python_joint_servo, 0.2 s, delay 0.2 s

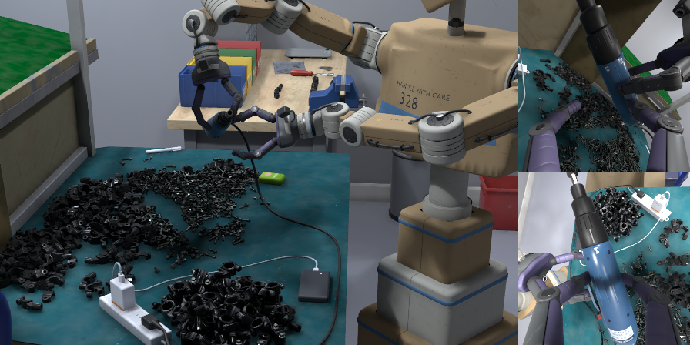R joints 121 17 -130 37 -73 65 162, 546 -252 332, 11 47 -87, 72 -65 -26, 40, tips 0 -24 145, 0 32 147. L joints 77 -9 -91 76 2 -42 -145, 522 -222 299, 71 -68 -17, -39 -60 70, 69, tips 0 43 146, 0 -43 146. Torso joints 476. Camera 1567 1194 877, -58 -74 -36, -79 62 -1
right.servo_j([2.107, 0.292, -2.265, 0.641, -1.280, 1.138, 2.832])
right.gripper.move(0.040)
right.move_thumb(0.000, -0.024, 0.145)
right.move_index(0.000, 0.032, 0.147)
left.servo_j([1.342, -0.164, -1.586, 1.321, 0.036, -0.739, -2.539])
left.gripper.move(0.069)
left.move_thumb(0.000, 0.043, 0.146)
left.move_index(0.000, -0.043, 0.146)
torso.move(0.476)

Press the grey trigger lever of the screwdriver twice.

right.servo_j([2.112, 0.293, -2.264, 0.642, -1.289, 1.138, 2.835])
right.gripper.move(0.025)
right.move_thumb(0.000, 0.002, 0.135)
right.move_index(0.000, -0.017, 0.121)
left.servo_j([1.342, -0.134, -1.592, 1.426, 0.040, -0.830, -2.537])
left.gripper.move(0.066)
left.move_thumb(0.000, 0.041, 0.146)
